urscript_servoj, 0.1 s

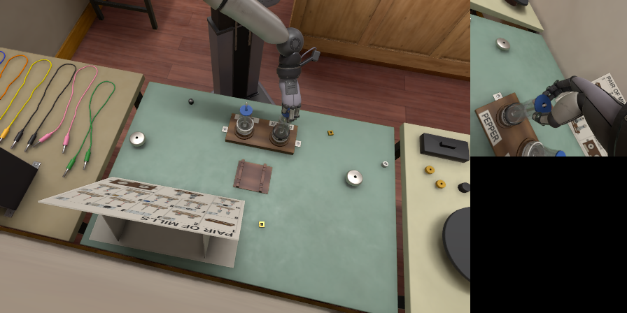R joints 137 38 34 117 71 55 -81, 514 -155 190, 0 0 -100, 94 -34 0, 34, tips 13 14 105, 20 61 105, 5 61 105, -8 31 51. Torso joints 807. Base. Camera 849 -522 897, -36 20 -91, 46 89 2
servoj([2.3929, 0.6659, 0.5935, 2.0390, 1.2426, 0.9513, -1.4198])
rq_move(148)
set_thumb([0.013, 0.014, 0.105])
set_index([0.020, 0.061, 0.105])
set_middle([0.005, 0.061, 0.105])
set_ring([-0.008, 0.031, 0.051])
set_torso([0.807])
set_base([0.000, 0.000, 0.0000])

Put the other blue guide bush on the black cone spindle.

servoj([2.3533, 0.6569, 0.5812, 2.0396, 1.1889, 0.9351, -1.3711])
rq_move(195)
set_thumb([0.014, 0.025, 0.103])
set_index([0.019, 0.057, 0.104])
set_middle([0.005, 0.057, 0.104])
